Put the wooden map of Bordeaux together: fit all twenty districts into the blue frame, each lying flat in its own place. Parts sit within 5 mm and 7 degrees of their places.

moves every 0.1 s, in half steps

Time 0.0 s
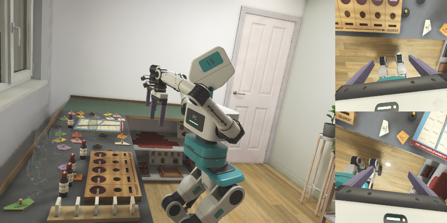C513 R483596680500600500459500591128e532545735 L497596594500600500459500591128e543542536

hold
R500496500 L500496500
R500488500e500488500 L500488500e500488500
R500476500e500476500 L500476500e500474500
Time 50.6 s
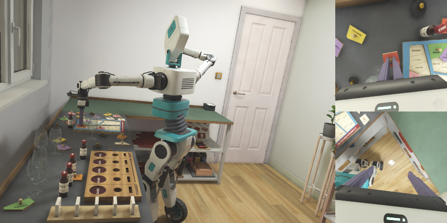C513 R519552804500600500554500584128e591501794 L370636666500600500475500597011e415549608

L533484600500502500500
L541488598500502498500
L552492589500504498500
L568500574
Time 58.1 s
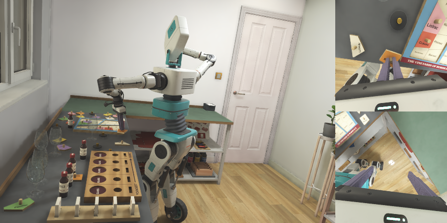C513 R519552804500600500554500584128e591501794 L437639679519597514443500582011e422552597

L468470580500482498500
L461480594500482500500e454500582
L457488600500482502500e458500586
L457500600502482500500e465502588
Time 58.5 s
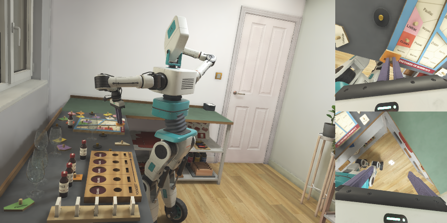C513 R519552804500600500554500584128e591501794 L429634698518597516432501574011e413552614

L459510598502482500500e474510587
L461520592502482502500
L466526582502482502500
L475532559502482502500
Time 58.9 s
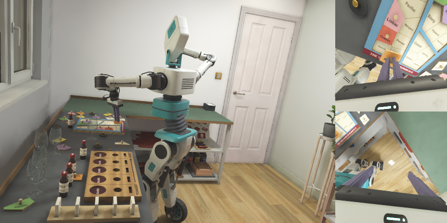C513 R519552804500600500554500584128e591501794 L421638718516597518423501564011e408555633

L484534533502484502500
L493526512502490500500
L498514502500496500500
L498506500
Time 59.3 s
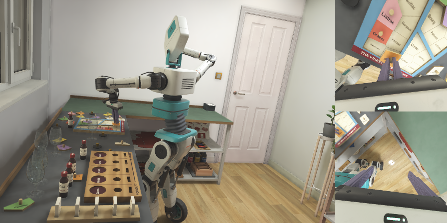C513 R519552804500600500554500584128e591501794 L418643723514597520418500557011e408558637

hold
hold
hold
L498504496
L496508494500498500500
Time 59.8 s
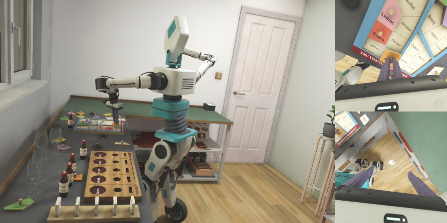C513 R519552804500600500554500584128e591501794 L418644722514597520418500557011e408558637

L498512496
L500514500
L502512504
L504508504
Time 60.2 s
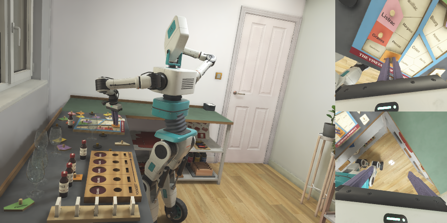C513 R519552804500600500554500584128e591501794 L418646722514597520417500556011e408560637

L502506502
L502506502500500500520
L500504502
L500502500
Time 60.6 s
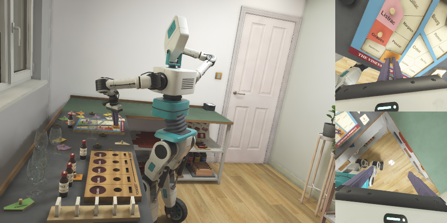C513 R519552804500600500554500584128e591501794 L418647723514597520417500556011e408560637

hold
hold
hold
hold
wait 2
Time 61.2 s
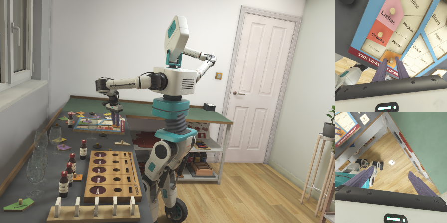C513 R519552804500600500554500584128e591501794 L418648723514597520417500556031e408560637

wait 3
L500494500500498500500
L500486500498494502500
L500472494492486506500
L503462484486478507500
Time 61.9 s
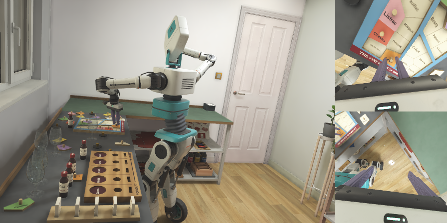C513 R519552804500600500554500584128e591501794 L418644722511598518414500552031e408558638

L512464459484472509500
L521474433482470509500
L528482413482468507500e502478466
L531488403480468505500e502476458
